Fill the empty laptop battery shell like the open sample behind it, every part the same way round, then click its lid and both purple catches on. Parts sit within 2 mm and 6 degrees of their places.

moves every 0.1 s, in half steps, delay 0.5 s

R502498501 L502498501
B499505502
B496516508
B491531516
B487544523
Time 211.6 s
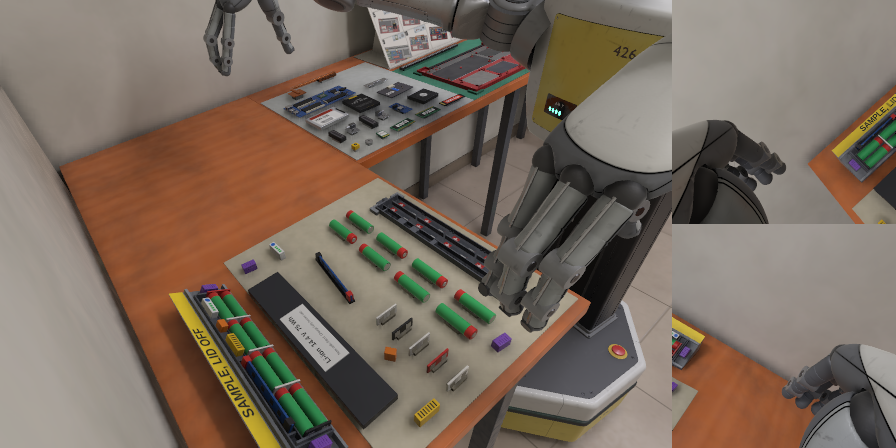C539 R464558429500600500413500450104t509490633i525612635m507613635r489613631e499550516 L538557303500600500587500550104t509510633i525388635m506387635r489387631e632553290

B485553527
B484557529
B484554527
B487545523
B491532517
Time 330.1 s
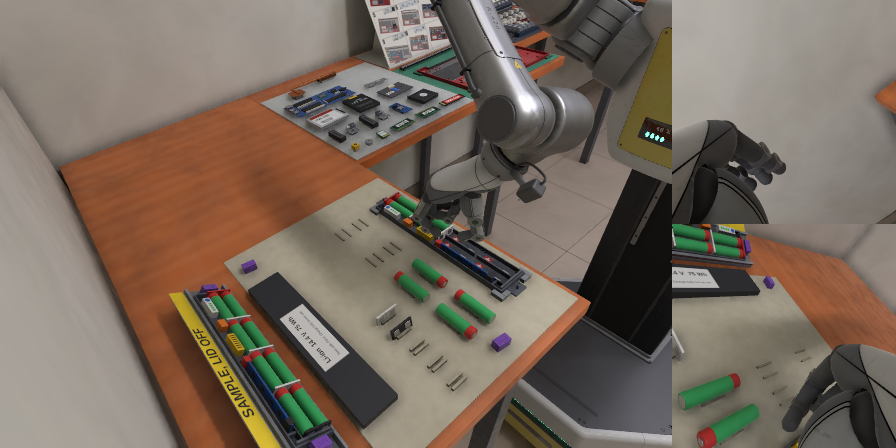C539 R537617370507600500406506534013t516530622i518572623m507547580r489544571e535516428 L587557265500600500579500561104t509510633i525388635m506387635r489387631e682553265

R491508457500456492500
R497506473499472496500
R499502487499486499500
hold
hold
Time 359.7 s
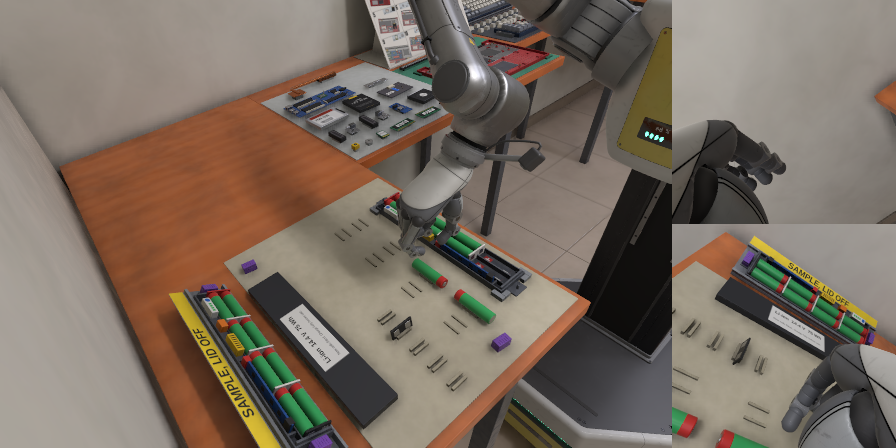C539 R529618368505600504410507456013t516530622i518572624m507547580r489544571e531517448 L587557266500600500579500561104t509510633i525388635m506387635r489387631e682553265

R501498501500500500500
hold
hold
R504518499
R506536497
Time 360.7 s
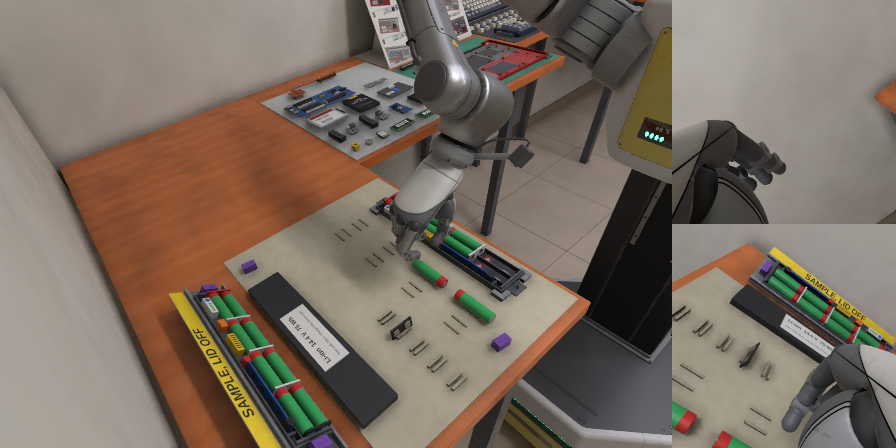C539 R527619368505600504417507445013t516530622i518572624m507547580r489544571e530519450 L587557266500600500579500561104t509510633i525388635m506387635r489387631e682553265

R501506501
hold
hold
Rt500502500i500497500
Rt501506500i501494500
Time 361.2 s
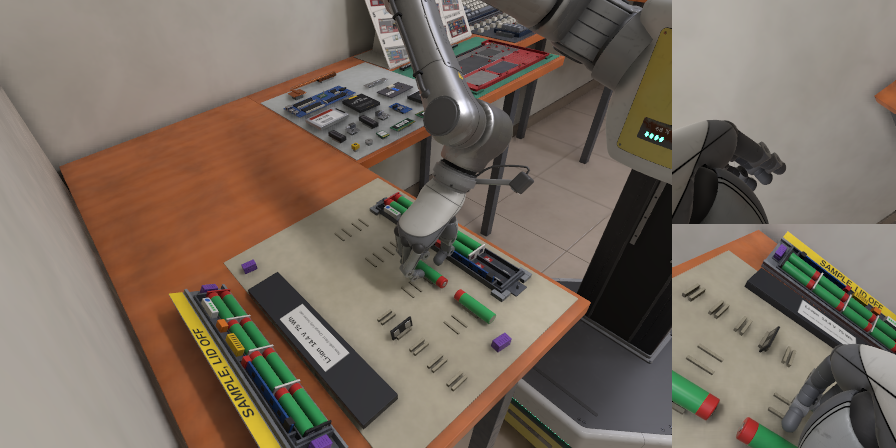C539 R529630367506600504417507445013t516530622i518572624m507547580r489544571e527524445 L587557266500600500579500561104t509510633i525388635m506387635r489387631e682553265

hold
Rt501506500i501494500
Rt501506500i501494500
Rt501505500i500497500
Rt500503499i500497498
Rt501506497i501494496m500500498r500500498
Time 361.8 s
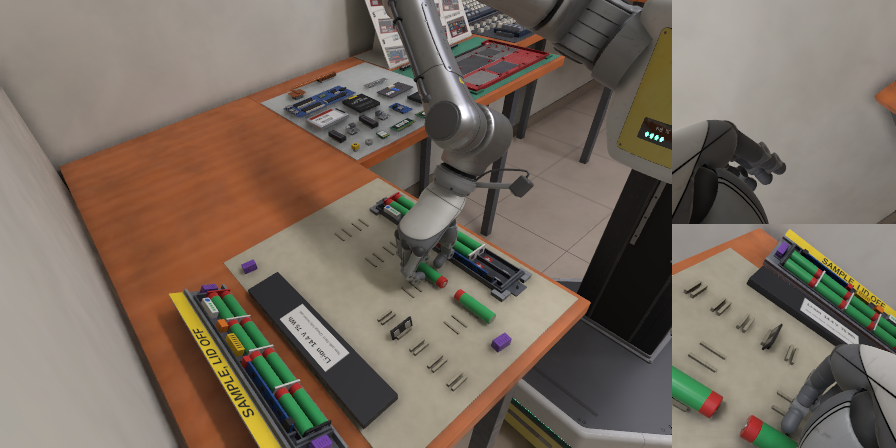C539 R529631366505600504417507445012t516531623i518571624m507547580r489544571e527524444 L587557266500600500579500561104t509510633i525388635m506387635r489387631e682553265

Rt501509496i502490495m500500496r500500497
Rt501509496r500500497
Rt501510497m500500497r500500497
Rt501510497m500500497r500500497
Rt501510497m500500497r500500497
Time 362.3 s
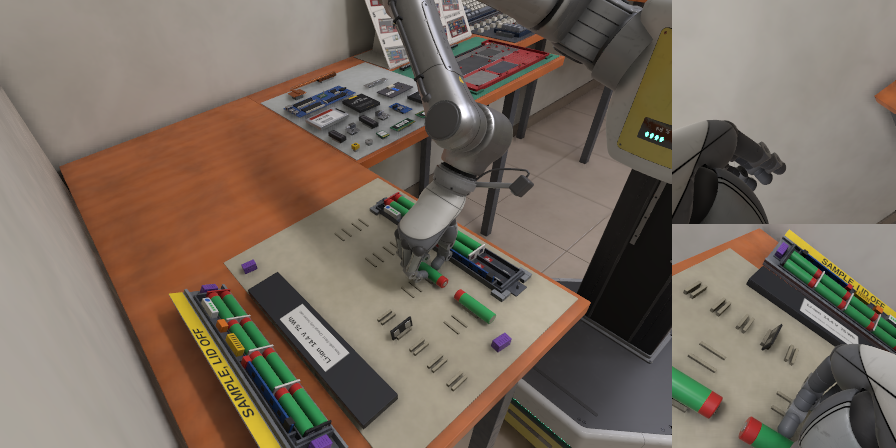C539 R529630366505600504417507445003t517537623i518565625m507547580r489544571e527524444 L587557266500600500579500561104t509510633i525388635m506387635r489387631e682553265

hold
Rt501509496m500500497r500501497
hold
R501496504t501510496m500500497r500501497
R501490504
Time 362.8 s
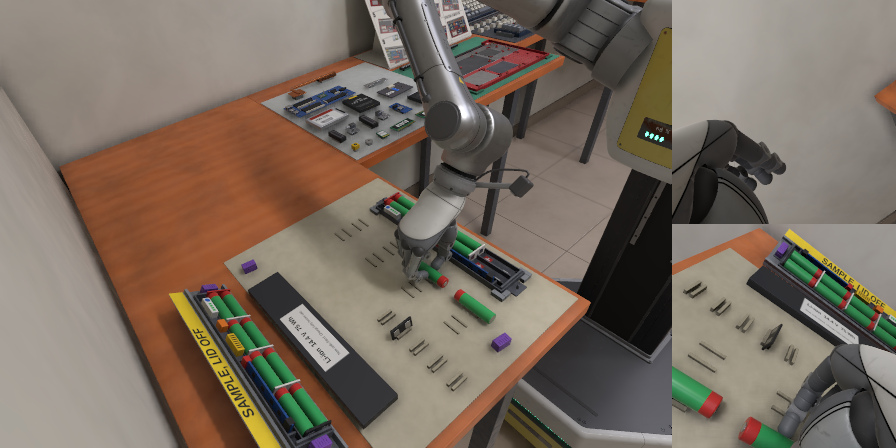C539 R529631366505600504417507445002t517537623i519565624m507547575r489544567e527524444 L587557266500600500579500561104t509510633i525388635m506387635r489387631e682553265

R501482504t501510497m500501498r500501498
R503476503500502500500
R504470502501514499500e510480493
R507466502501528499500t501510496m500501499r500501499
R514468501502550496500
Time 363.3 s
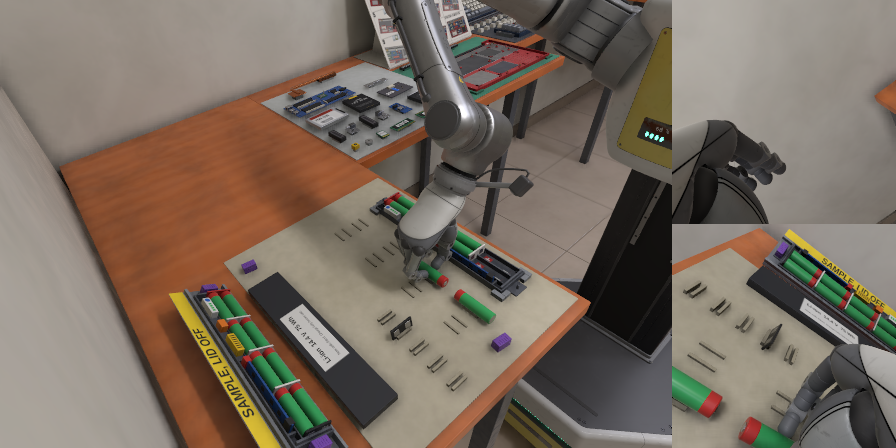C539 R529630367505600504417507445003t517537623i519565624m507547570r489545563e527524445 L587557265500600500579500561104t509510633i525388635m506387635r489387631e682553265

R520474501502568493500
R523478501503584492500e516490437
R525482501502594490500e518492433
R527484503501598489500e514500438
R527488503499600490500e508508449
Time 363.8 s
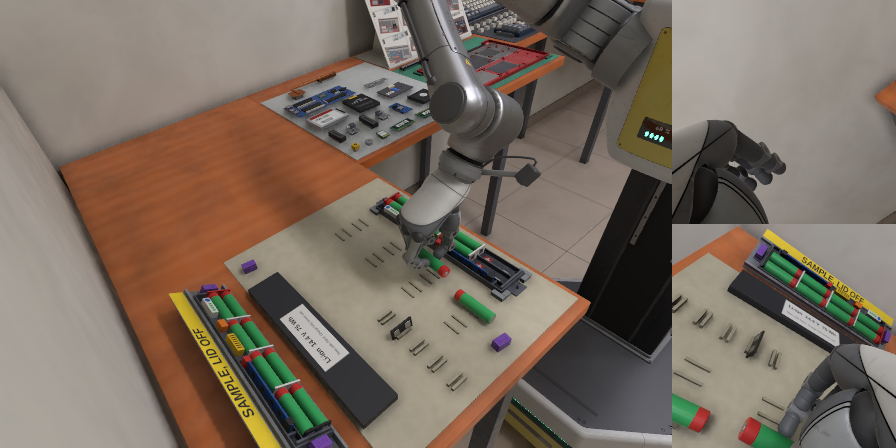C539 R530624367507600504410508457003t517537623i519565624m507548568r489546561e529520445 L587557266500600500579500561104t509510633i525388635m506387635r489387631e682553265

R528490504496600490500e505512461
R528494504495600491500
R528494504493600493500
R528496504493598493500
R529498506492598494500e493512498
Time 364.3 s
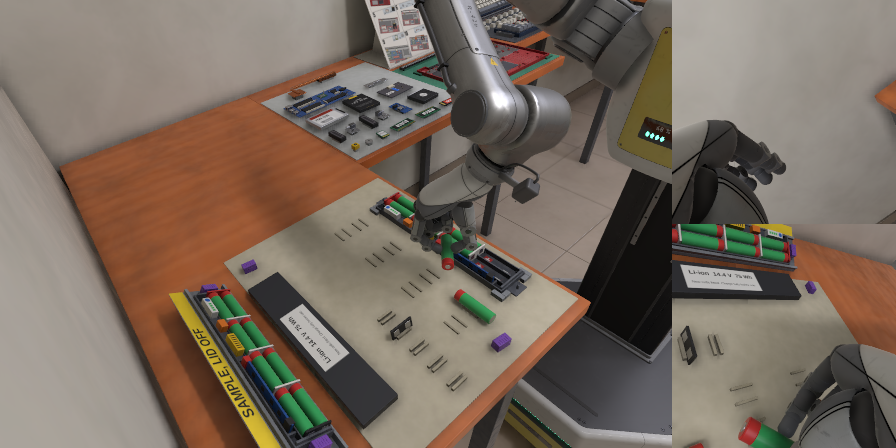C539 R536619367516599495407516534003t517537623i519565624m507549568r489546560e533517431 L587557265500600500579500561104t509510633i525388635m506387635r489387631e682553265

R531500504489600497500e496508504
R532502503489600499500e494506508
R532504503489600499500e492506512
R532506503490598501500e494502514
R531510502490594501500e498500513
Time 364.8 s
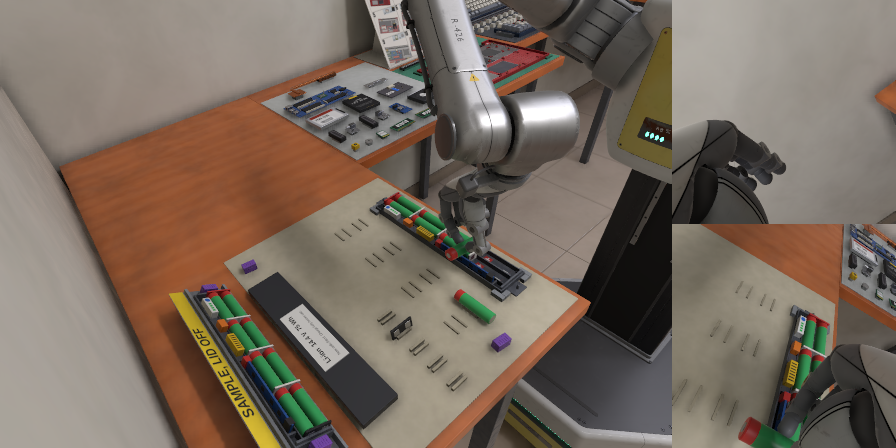C539 R543617366509597477469524592003t517537623i519565624m507549568r489546560e533520426 L587557265500600500579500561104t509510633i525388635m506387635r489387631e682553265

R527512500491580502500
R520514501494564503500
R514514501496542501500
R507516502497524500500
hold
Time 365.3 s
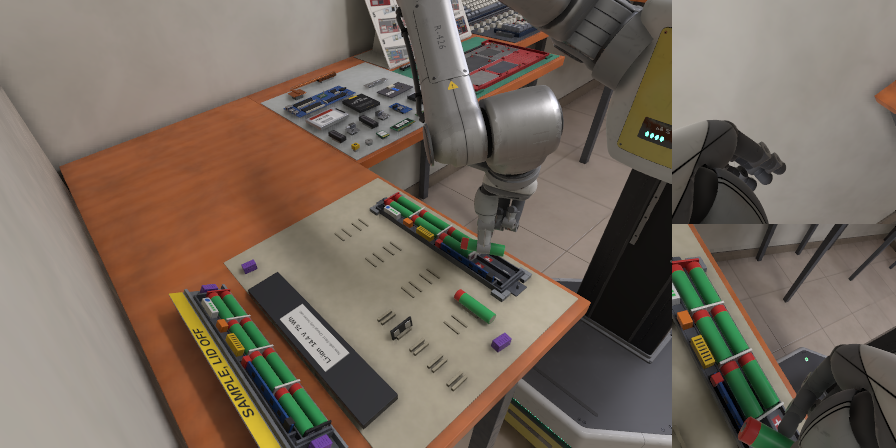C539 R550618366483594471550533580003t517537623i519565624m507549568r489546560e533519428 L587557265500600500579500561104t509510633i525388635m506387635r489387631e682553265

hold
R501498501
hold
hold
hold
